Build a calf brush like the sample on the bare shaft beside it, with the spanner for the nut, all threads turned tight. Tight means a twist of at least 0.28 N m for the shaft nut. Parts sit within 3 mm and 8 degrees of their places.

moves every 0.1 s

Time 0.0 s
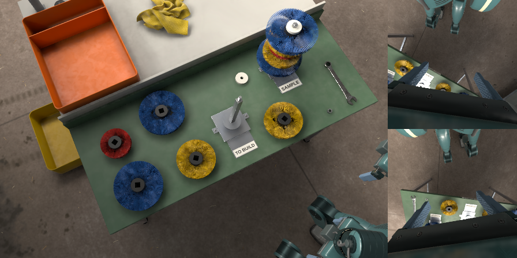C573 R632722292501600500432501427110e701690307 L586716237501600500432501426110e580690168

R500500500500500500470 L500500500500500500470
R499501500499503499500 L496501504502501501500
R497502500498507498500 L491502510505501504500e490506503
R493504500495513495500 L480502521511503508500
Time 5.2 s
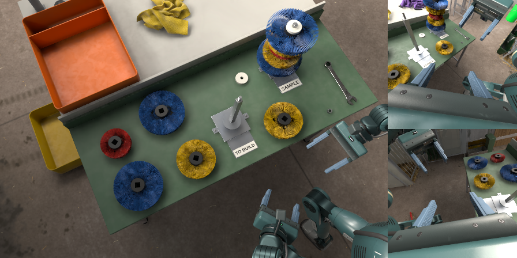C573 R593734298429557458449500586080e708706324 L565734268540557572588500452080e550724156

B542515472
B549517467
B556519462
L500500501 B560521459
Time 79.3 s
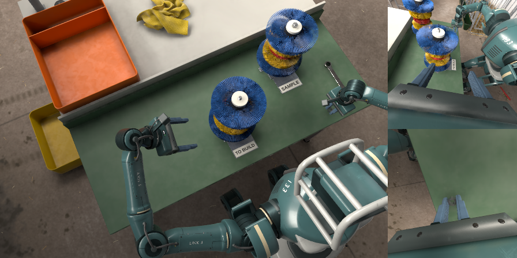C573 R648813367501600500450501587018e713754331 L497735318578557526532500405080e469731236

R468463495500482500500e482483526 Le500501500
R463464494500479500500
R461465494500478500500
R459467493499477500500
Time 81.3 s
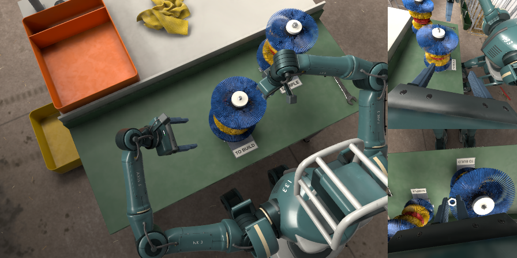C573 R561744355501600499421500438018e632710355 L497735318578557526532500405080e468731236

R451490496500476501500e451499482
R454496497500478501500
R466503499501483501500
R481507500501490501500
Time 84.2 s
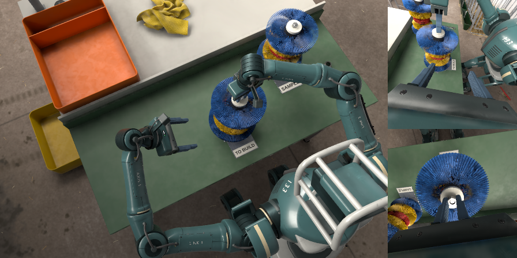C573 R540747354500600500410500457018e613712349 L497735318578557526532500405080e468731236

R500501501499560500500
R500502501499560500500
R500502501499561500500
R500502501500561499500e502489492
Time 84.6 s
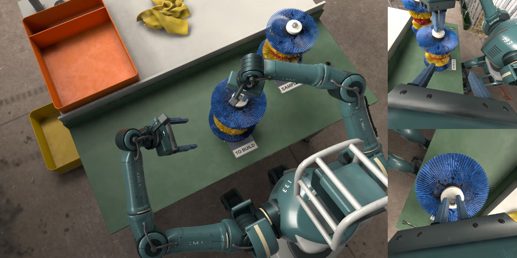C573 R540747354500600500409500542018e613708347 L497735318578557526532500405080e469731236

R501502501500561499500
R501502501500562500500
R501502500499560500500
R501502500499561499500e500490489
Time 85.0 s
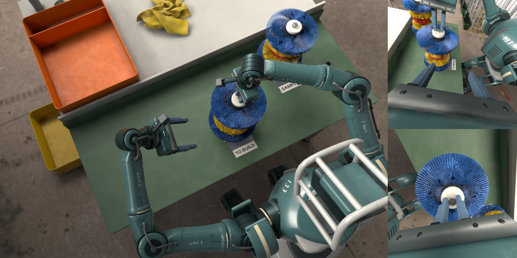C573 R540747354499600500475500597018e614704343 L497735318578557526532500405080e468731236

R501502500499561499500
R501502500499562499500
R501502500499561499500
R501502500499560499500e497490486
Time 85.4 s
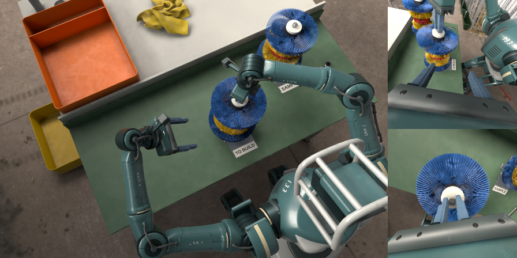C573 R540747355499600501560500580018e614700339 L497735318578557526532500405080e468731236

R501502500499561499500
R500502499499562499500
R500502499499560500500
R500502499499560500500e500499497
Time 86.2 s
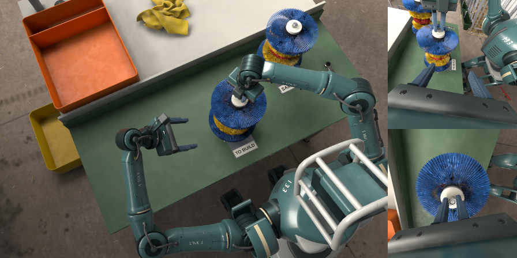C573 R541748355500600501566500425018e612696333 L497734318578557526532500405080e468731236

R500502500499537500500
hold
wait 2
R500500500
hold
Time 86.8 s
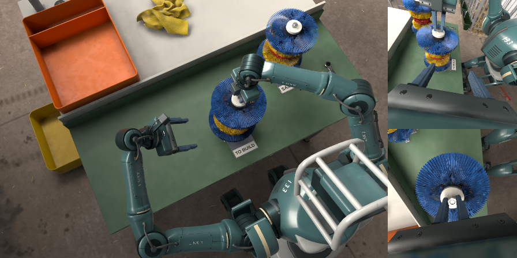C573 R541748355500600500539500408018e612695332 L497735318578557526532500405080e468731236

hold
hold
R500501500500476500510
R499501500500452500509
R499501500500442500500
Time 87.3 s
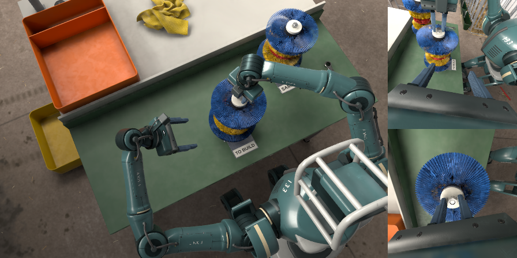C573 R540748355501600500575500434027e612697334 L497735318578557526532500405080e468731236

R500500500500441501500
R501500500500441501500
R500500500501441500500e501507510
R500500500501441500500
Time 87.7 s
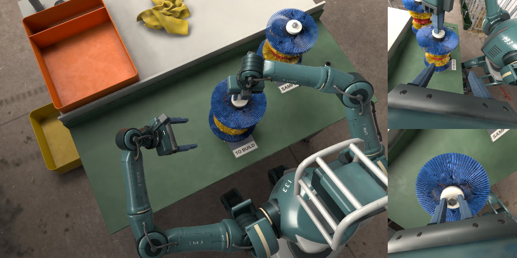C573 R540748355500600500599500515027e614701340 L497734318578557526532500405080e468731236

R500500499500441500500
R500500500500441500500
R500500501501441500500
R500500500501440500500e500508507
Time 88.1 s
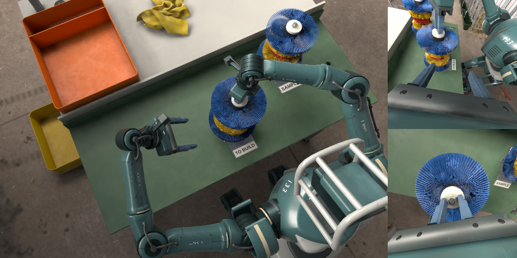C573 R540748355500600500552500585027e614705345 L497735318578557526532500405080e468731236

R500500499500441500500
R500500499500441500500
R500500500500441500500
R500500500500441501500
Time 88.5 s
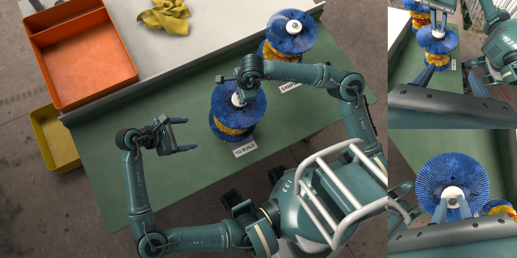C573 R540748354500600500469500595027e613709348 L497735318578557526532500405080e468731236

R500500501500442501500e499507504
R500500501501440500500
R500499500501441500500
R500500499500440500500
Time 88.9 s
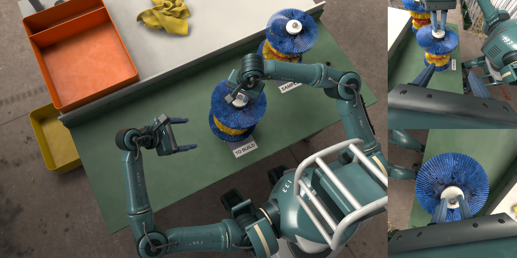C573 R540748354500600500407500537027e613712350 L497735318578557526532500405080e469731236

R500501500500440500500
R500500500501442500500
R500500500501441500500e501499500
R500500500500441500500
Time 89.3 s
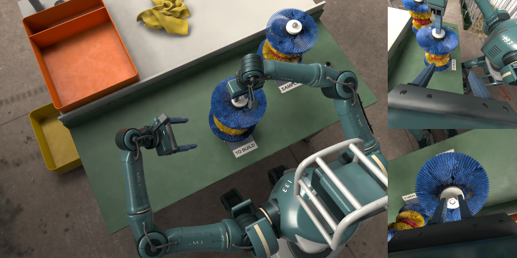C573 R540748355500600500412500452027e612715351 L497734318578557526532500405080e468731236

R500500500500445500500e500501501
R500500500500465500500
hold
R500500500500498500500
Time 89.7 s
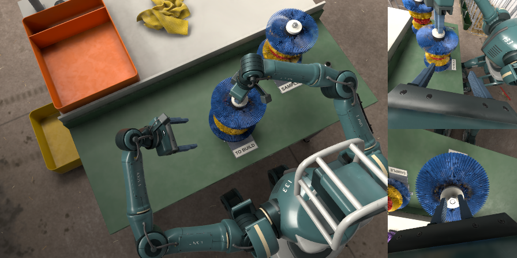C573 R540747354500600500439500420027e612715351 L497735318578557526532500405080e468731236

hold
R500500500500500500488
R500500500
hold
hold
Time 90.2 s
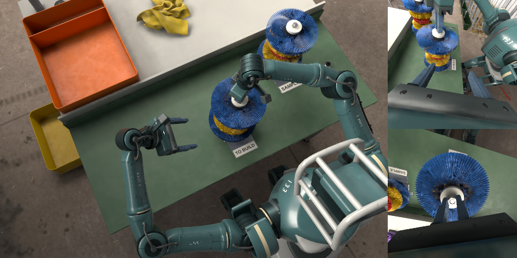C573 R540748354500600500440500420018e612715351 L497735318578557526532500405080e468731236

R500500500500504500500
R500500500500524500495
R500500500500546500500
R500500500500558500500
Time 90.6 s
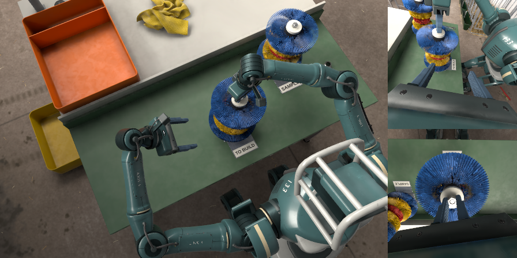C573 R540748354500600500416500445018e612714351 L497735318578557526532500405080e468731236

R500500500499560500500
R500500500499559500500e503490494
R500500500500559500500
R500500500500560500500
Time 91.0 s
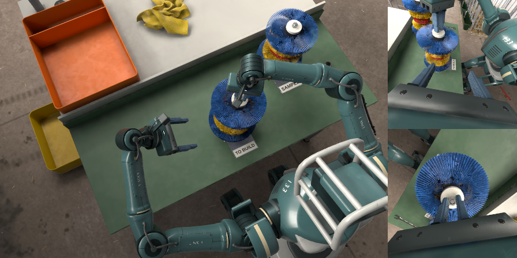C573 R540748354500600500405500530018e613711349 L497735318578557526532500405080e468731236

R500500500499558500500
R500500500499558500500
R500500500500560500500e502489492
R500500500500560499500
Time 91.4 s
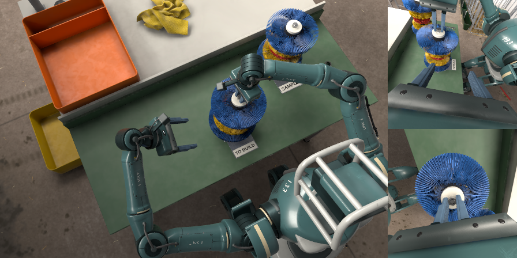C573 R540748354500600500461500592018e614707346 L497735318578557526532500405080e468731236

R501500500499559499500
R500501500499560500500
R500501500500560500500e501489490
R500501500499559500500
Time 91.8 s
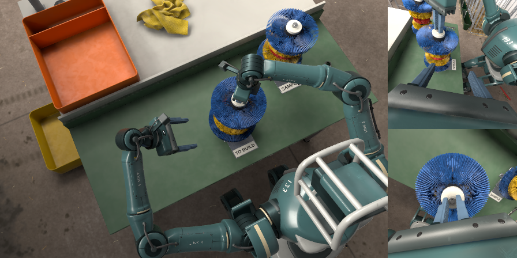C573 R540748355500600500546500589018e614703342 L497735318578557526532500405080e468731236

R500501500499559500500
R500501500499558499500
R500501500499559500500e498490487
R500501500499559500500
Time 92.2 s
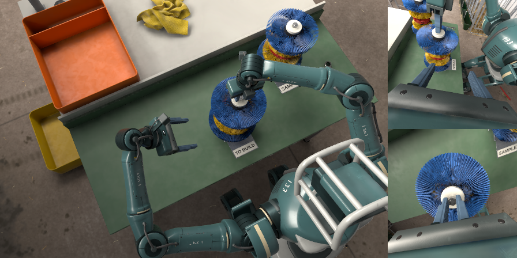C573 R540748355500600500597500522018e613699338 L497735318578557526532500405080e468731236

R500501500499559500500
R500501500499559500500
R500501500499559500500e498496492
R500501500500559500500e499499498
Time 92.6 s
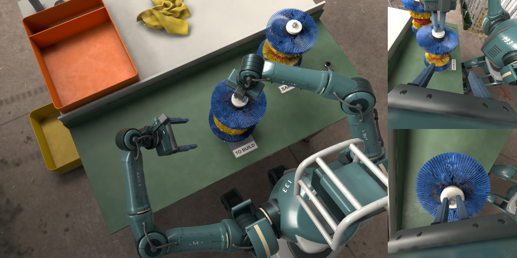C573 R540748355500600500580500439018e612696333 L497735318578557526532500405080e468731236

R500501500500555500500
R500501500499535500500
hold
R500500500500502500500
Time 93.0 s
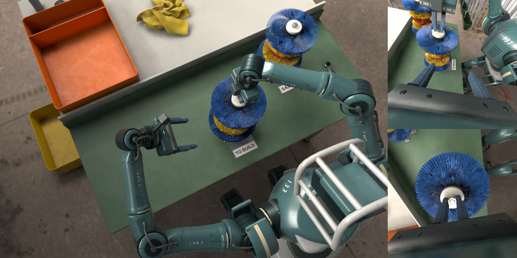C573 R541748355500600500538500408018e612695332 L497735318578557526532500405080e468731236

hold
hold
R500500500500475500510
R500500500500451500509
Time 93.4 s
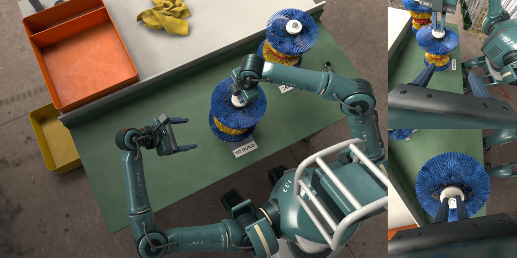C573 R541748355500600500550500414019e612696333 L497735318578557526532500405080e468731236

R500500500500442500500
R500500500501441500500
R500500500501441500500
R500500500500441500500
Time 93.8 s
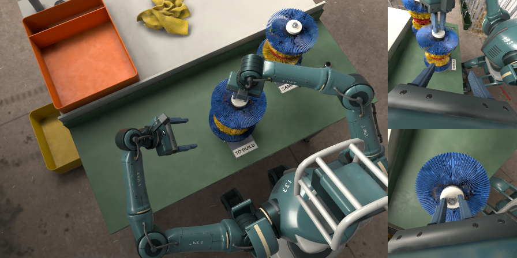C573 R540748354500600500598500482027e613700339 L497735318578557526532500405080e468731236

R500500500500441500500
R500500500501441501500
R500500500501440501500e501507508
R500500500500441500500
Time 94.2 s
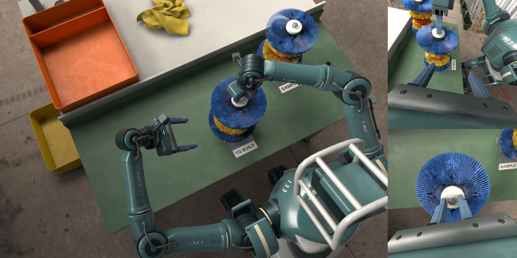C573 R540748355500600500577500564027e614704344 L497735318578557526532500405080e468731236

R500500500500441500500
R500501500500441500500
R500500500501441500500
R500500500501441500500
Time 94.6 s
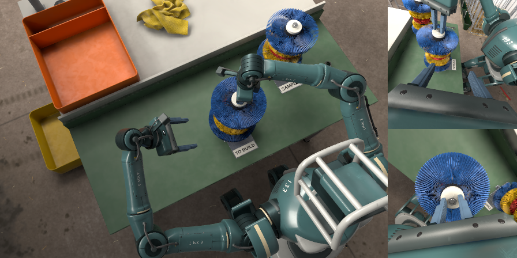C573 R540748355500600500500500600027e613709347 L497735318578557526532500405080e468731236

R500500500500441500500e499506505
R500500500500441500500
R500500500500442501500
R500501500500441501500
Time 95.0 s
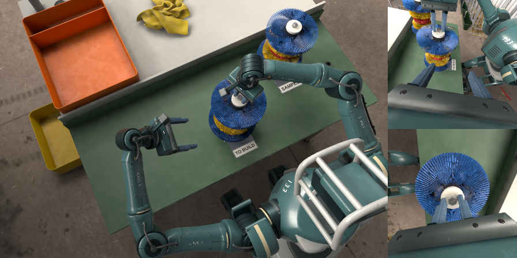C573 R540748354500600500424500565027e613712350 L497735318578557526532500405080e468731236

R500500500501441500500
R500500500501441500500
R500500500500441500500e498505501
R500500500500441500500e501498498
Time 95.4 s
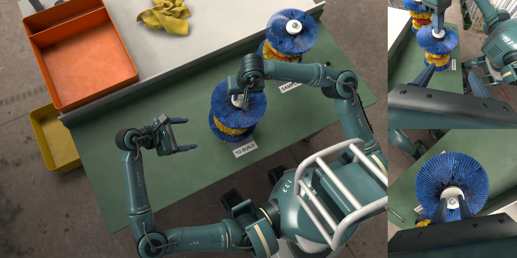C573 R540748355500600500401500483027e612715351 L497735318578557526532500405080e468731236

R500500499501441500500
R500500500501445500500
R500500500500466500500
R500500500500487500500
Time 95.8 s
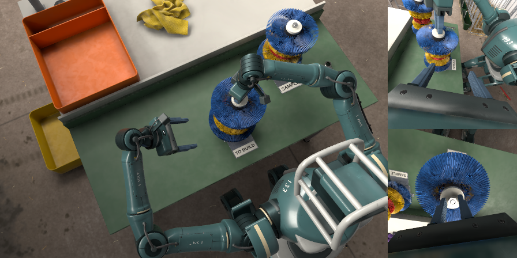C573 R540748355500600500438500422027e611716352 L497735318578557526532500405080e468731236

hold
hold
R500500500500501500488
hold
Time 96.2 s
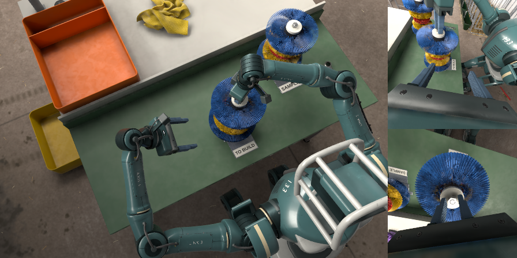C573 R540748354500600500440500420027e611716352 L497735318578557526532500405080e468731236

hold
hold
R500500500500504500500
R500500500500524500495
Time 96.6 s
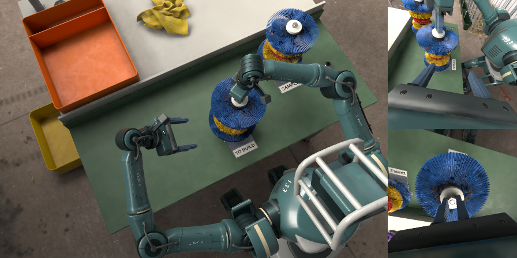C573 R540748354500600500437500422018e611716352 L497735318578557526532500405080e468731236

R500500500500546500500e503492497
R500500501499557500500
R500500501499559500500
R500500501499559500500
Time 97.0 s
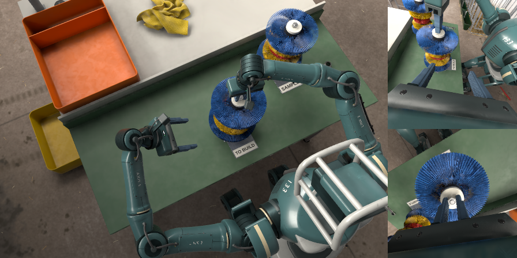C573 R540748354500600500401500487018e612713350 L497735318578557526532500405080e468731236

R500500501500559500500e503490494
R500500501500559500500
R500500501500559500500
R501500500499559500500
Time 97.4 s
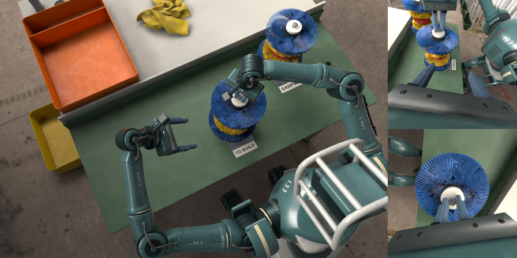C573 R540748354500600500426500567018e613710348 L497735318578557526532500405080e468731236

R501500500499559500500e502490493
R501500500499559499500
R501500500500560499500
R501500500500558499500
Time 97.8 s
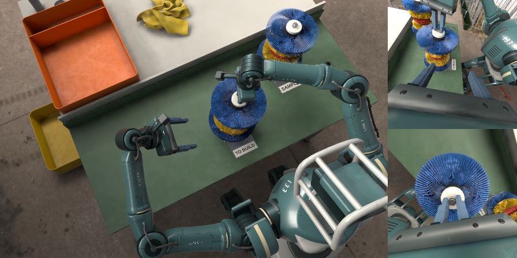C573 R540748355499600500504500600018e614706345 L497735318578557526532500405080e468731236

R501500500499559499500e500489490
R501500500499559499500
R501500500499559499500
R500500500499559500500
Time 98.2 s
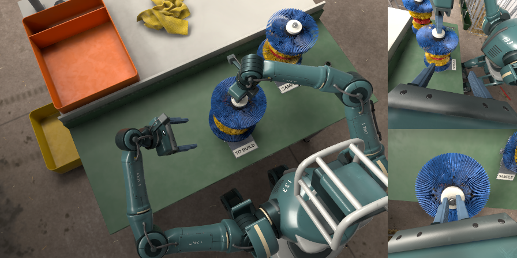C573 R540748355500600500579500561018e614701341 L497735318578557526532500405080e468731236

R500500500499558500500
R500500499499558500500e498490486
R500500499499559500500
R500501499499559500500
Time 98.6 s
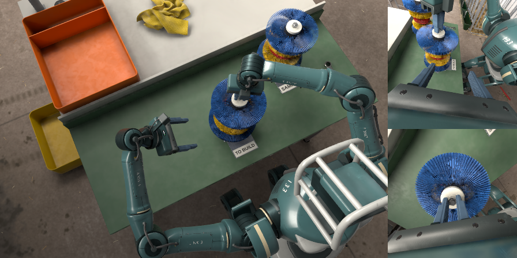C573 R540748355500600500598500480018e613697335 L497735318578557526532500405080e468731236

R500500500499560500500e498495492
R500500500499559500500e498499497
R500500500499555500500e499500499
R500500500499535500500
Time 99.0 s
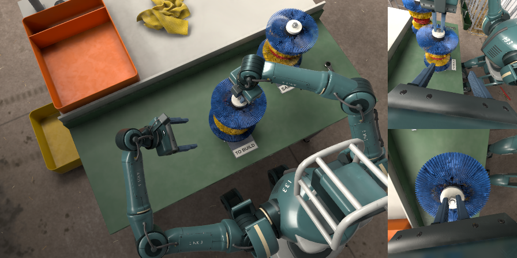C573 R541748355500600500549500413018e613696333 L497735318578557526532500405080e468731236

R500500500500513500500
hold
hold
R500500500500475500510
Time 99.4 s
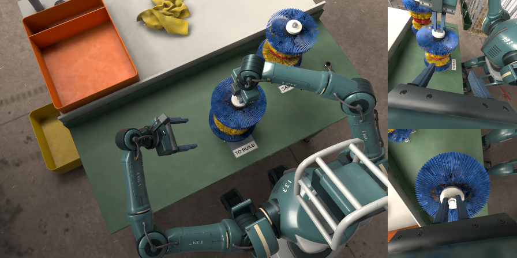C573 R541748355500600500538500408018e613696333 L497735318578557526532500405080e468731236

R500500500500451500509
R500500500500442500500
R500500500501442500500
R500500500501440500500
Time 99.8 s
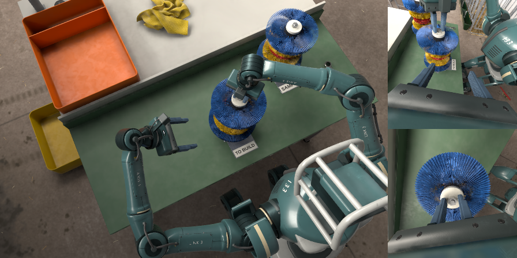C573 R540748354500600500592500461027e614700338 L497735318578557526532500405080e468731236

R500500500501440500500
R500500500500441500500
R500500500500442500500e500507508
R500500500501441500500
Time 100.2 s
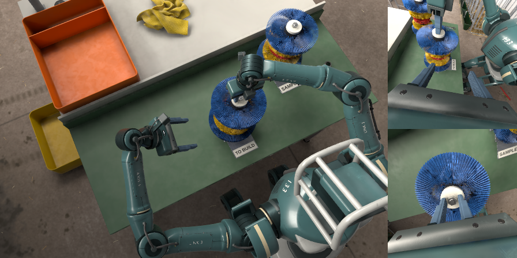C573 R540748355500600500589500545027e614704343 L497735318578557526532500405080e468731236

R500500500501440500500
R500500500500441500500
R500500501500442500500
R500500500500441501500
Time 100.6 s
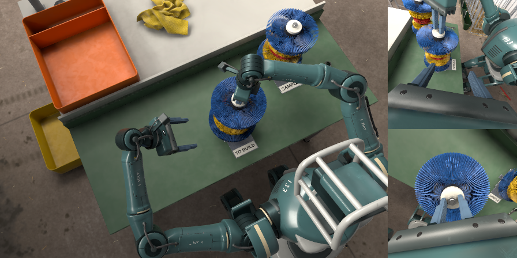C573 R540748355500600500522500598027e613708347 L497735318578557526532500405080e468731236

R500500500500441501500e500507505
R500500500501440500500
R500499499501441500500
R500500500500440500500
